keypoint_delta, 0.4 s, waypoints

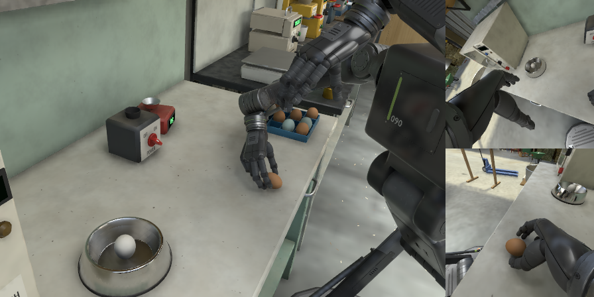R 178 585 843, 45 87 -21, -43 0 -90, 55, tips 15 12 125, 24 82 125, 6 82 125, -10 41 66, -21 39 60. L 178 251 624, 0 100 0, 94 0 34, 96, tips 15 12 123, 21 -106 124, 4 -106 125, -13 -107 122, -28 -104 102. Camera 613, 4 51 86, 100 -8 0

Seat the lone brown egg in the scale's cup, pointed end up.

R499500501495500487507500512t500507500i500491500m500491500r500500500l500500499 L500500500
